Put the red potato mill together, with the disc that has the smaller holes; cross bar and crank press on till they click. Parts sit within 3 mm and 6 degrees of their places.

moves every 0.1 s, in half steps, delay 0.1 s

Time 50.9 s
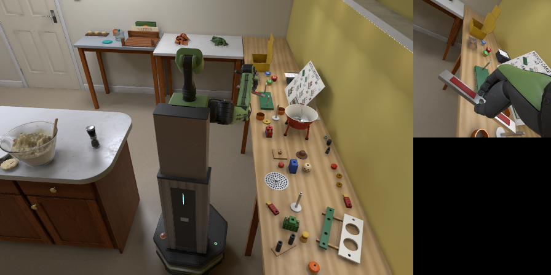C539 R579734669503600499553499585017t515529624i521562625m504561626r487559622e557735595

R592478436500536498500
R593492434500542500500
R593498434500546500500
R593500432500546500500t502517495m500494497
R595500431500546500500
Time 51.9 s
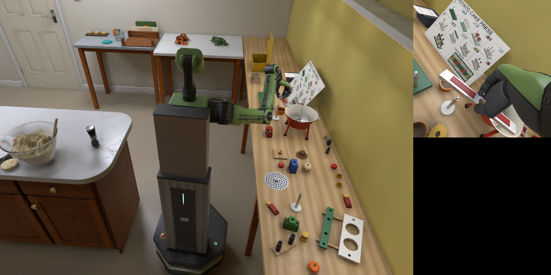C539 R626728636502600498597499526017t516529624i521562625m504561625r487559621e586728576

R593500430500542500500
R589500432500538500500
R584502437500534500500
R563512451500528500500
R541522467500520498500
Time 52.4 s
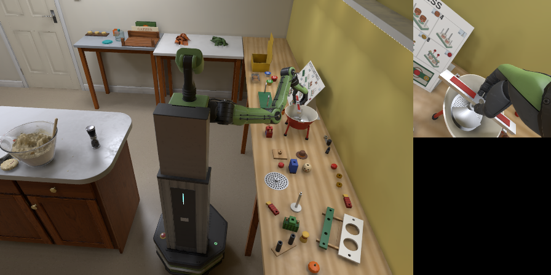C539 R649728618500600497599500489017t516529624i521562625m504561625r487559621e595720567

R518518484500510498500
hold
R498500500t500518494
hold
hold
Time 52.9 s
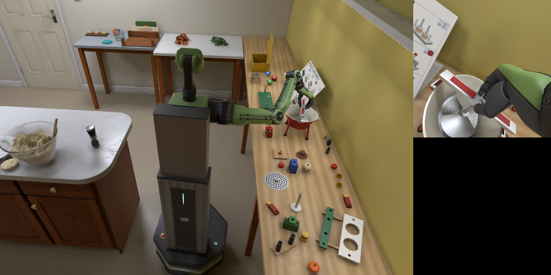C539 R655731613500600497598499480017t515529624i521562625m504561625r487559621e596720564

hold
hold
R496498500
hold
hold
hold
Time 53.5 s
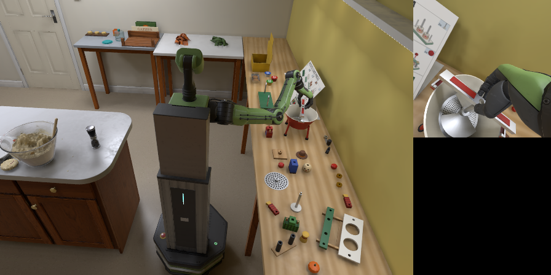C539 R655731614501600497598499480017t515529624i521562625m504561625r487559621e596720565

R500508502498498498500
R500518502496494496500
R500522502
R500522500498502498500
R498520500500504500500
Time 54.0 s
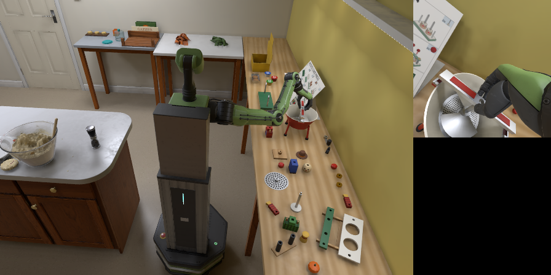C539 R655735614502600495598497483017t515529624i521562625m504561625r487559621e596722564

R498516500500504500500
R500508500
R500502500
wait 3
R500500498
R502504498
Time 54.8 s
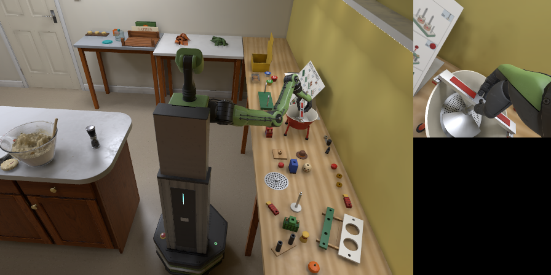C539 R655738614502600495598497481017t515529624i521562625m504561625r487559621e596723563

R500508498
R500510500
R498512500500502500500
hold
hold
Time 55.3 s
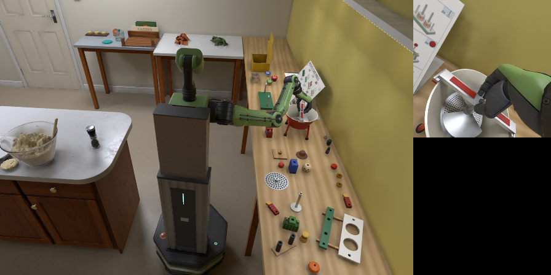C539 R655740614502600495598497480017t515529624i521562625m504561625r487559621e595724563

R500502500
hold
Rt501522493i500486495m500493497
Rt504536483i499478490m501488494r501497499
R500502500t506546474i499471486m501485492r501495499
Rt506547474
R500502500i501471486m501484493
R500508500m501484492r500494498
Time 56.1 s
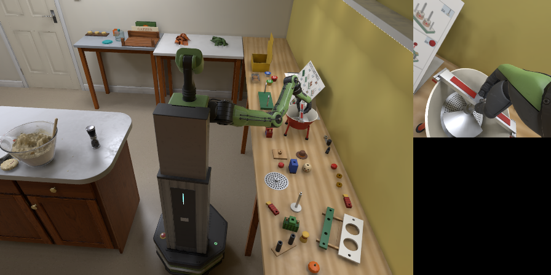C539 R655740614502600495598497480015t515531624i520561625m504561625r488559622e595724563

R500516500500502500500t506546473
R500522500
R500530502498504500500
R502536502498504502500t507546473m500485493r501493497
R502542502
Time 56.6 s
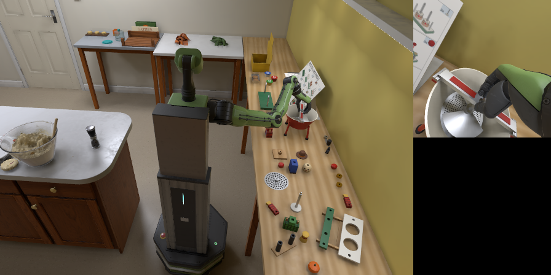C539 R655741613504600496598496479015t515531624i521561625m505561625r487559622e595725562

R502548502498504502500
R502554502m499485493r500494498
R502554504496504504500
R502550504
R502530504496502504500
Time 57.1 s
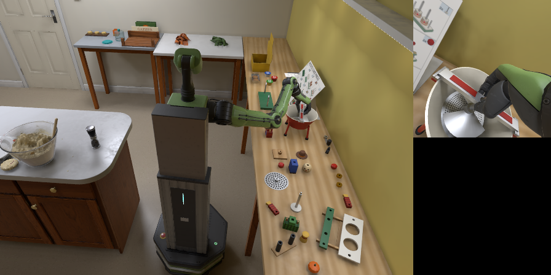C539 R655742613504600496597495478015t516531624i520561625m504561624r487560621e595725562

R502512504496500504500
R502498504496498504500
R502486502498496502500
R500484500
R500486500
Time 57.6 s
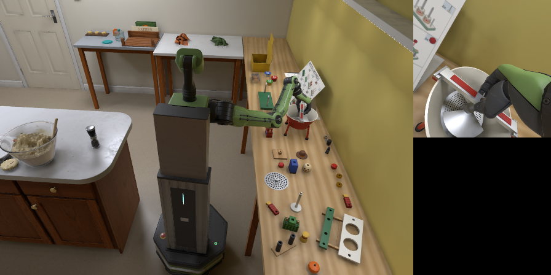C539 R655742613502600494598497480015t516530624i520561625m503560625r487559621e595725563

R500486500
hold
Rt503537483i500478491m501489495r501495498
Rt501514496i500492498m500496499r500498499
Rt500499500i499501500m500501500r500501500
R498488502t499499500i497502500m500502500r500503500
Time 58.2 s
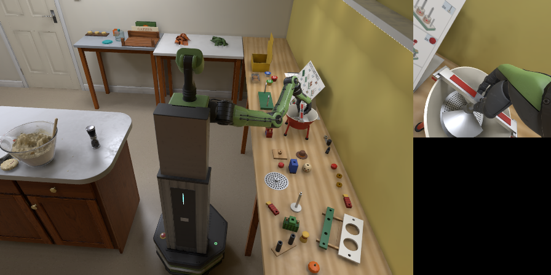C539 R655741613502600494598497480016t517529624i524561626m503560625r487559621e595724563

Rt500498499i499503499m500503499r500504500
Rt500497499i499504499m500504499r500505500
R500500498t499492500i500510500m500511500r500511500
Rt499494500m501509500
R500500500i501505500
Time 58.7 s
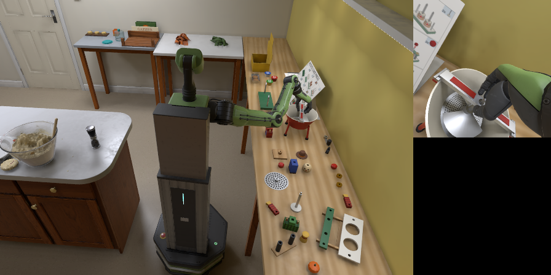C539 R655740614502600495598497480028t516524624i520568625m503567625r487567621e595724563

Rm501501500
R500494500i500499500
R500468500500492496500t499500501m500500501
R498438500499484490500
R494436499501476472500
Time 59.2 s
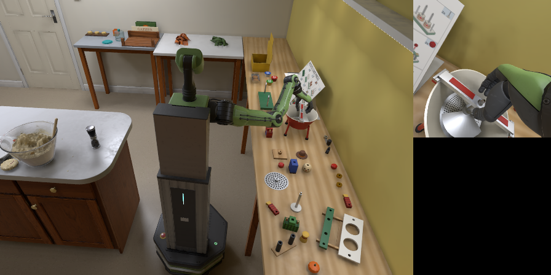C539 R655737614503600495598496482037t515521624i521572625m504573625r487573621e596723563

R490452499501472454500
R490470497503474449500
R492480497503478457500
R494490501503488475500
hold
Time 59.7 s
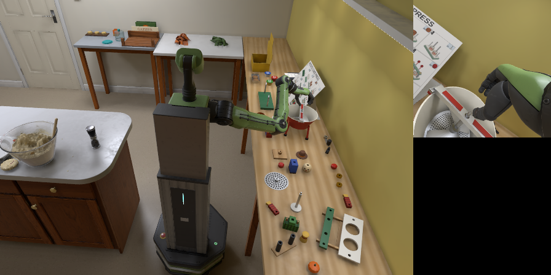C539 R655726613538593500593462503037t515521625i521572625m504573626r487573621e600725548

R500500504500500500500
hold
R500500500
Rt500497500i500505501m500502500r500499500
Rt500487501i501516502m500510501r501488495
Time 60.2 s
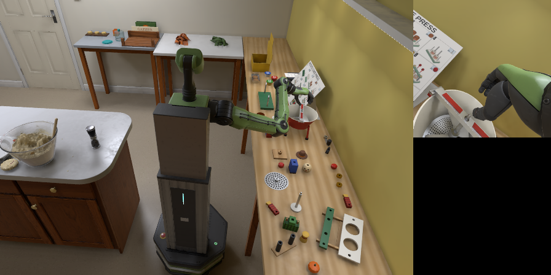C539 R655725614541591501591459504037t515521625i521572625m504573626r487573621e600725546

Rt500475500i502523501m501522501r502471476
Rt500472498i503527498m502528500r503469456
Rt500480497m502523499r502483458
Rr501495474
Rr500501488
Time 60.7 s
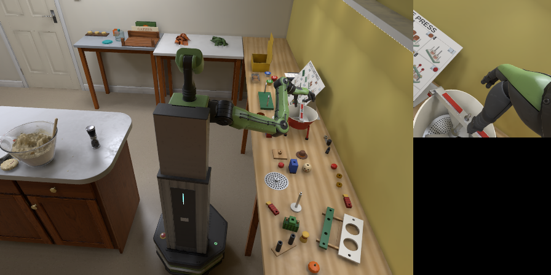C539 R654725614541591501591459504096t515492624i524603625m506602626r490540579e600725546

Ri500501500r500500493
hold
hold
hold
hold
R478500522494486501500t500506502i500498501m500498500
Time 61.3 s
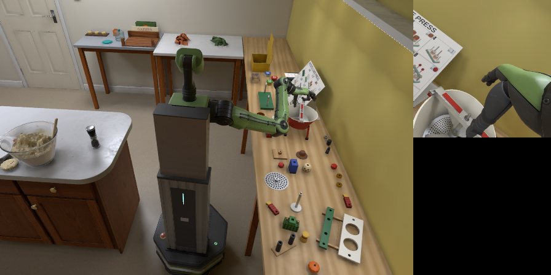C539 R654725614541591501591459504096t515488623i524606624m506606626r490540566e600725546

R457500549488470503500t500516501i500489501m500489499
R435500571482456504500t500516501i500489501m500488500
R425500583478448502500i500488500m500489500
R417500587478444498500t500510500i500489500m500488500
R417498587479446496500t500513500i500489500m500488500
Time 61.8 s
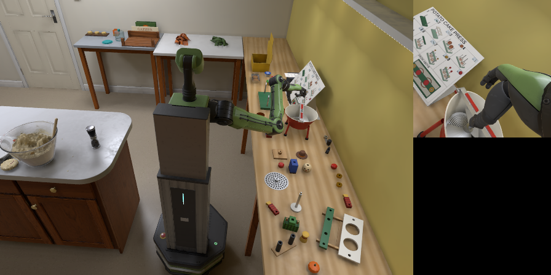C539 R643725626539592501587463534074t515505624i524593626m506594626r490540566e595731556

R417498585479446496500t500507500i500489500m500488500
R415498586479446494500t500504500i500490500m500490500
R413500586479446492500t500502500i500495500m500495500
R413500586479448490500i500497500m500496500
R413500586481448490500t500499500m500499500
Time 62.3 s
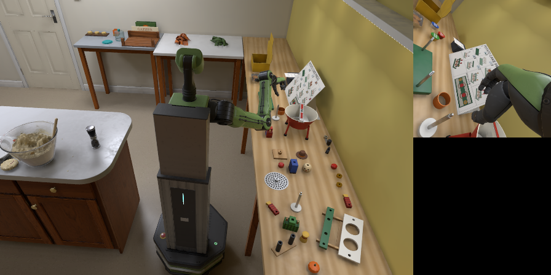C539 R622725649542591503557471577048t515515625i524577626m506578626r490540566e582736574

R413500584481448488500t501506499i500495499m500495499r500500499
R413500584482448486500t500502500i500499500m500499500r500501500
R410500582482448484500t501507499i500497499m500497499
R410500580482450484500t500499500i500502500m500502500r500500501
R412500576482452484500
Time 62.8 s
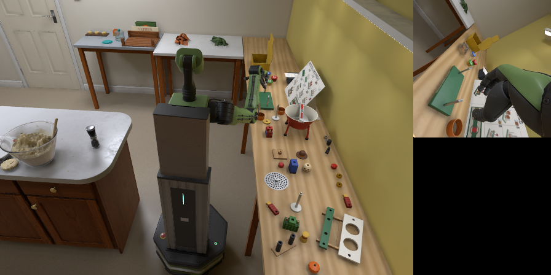C539 R600725671550586508513483598040t515519624i524574625m506574625r490541566e565735591

R423498565486458483500
R439498549491466487500
R465498528495480492500
R487500509
hold
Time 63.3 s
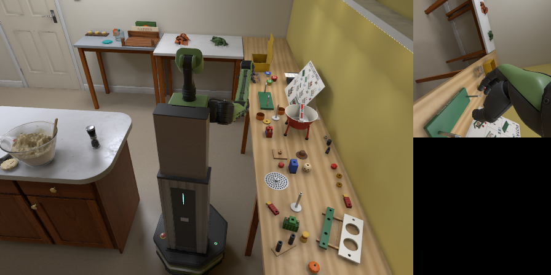C539 R583725686556581516479495598043t515518624i524576625m506576625r490540566e552731600

hold
R498500500 B500500496
B501500485
B502500467
R504500498 B504500450
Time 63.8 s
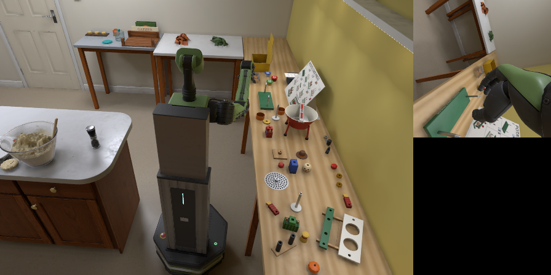C539 R585725685556581516480495598043t515518624i524576625m506576625r490540566e553731599

R506500497500500500500 B505500438
R504500497 B505500431
B505500428
B505500431
B505500438
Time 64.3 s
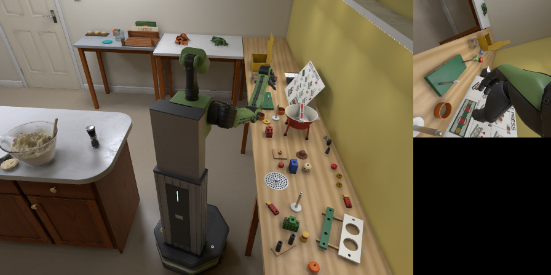C539 R620725659559581503502495600043t515518624i524576625m506576625r490540566e570731583

B504500450
B502500465
B501500482
R496498502 B502500490
B504500483
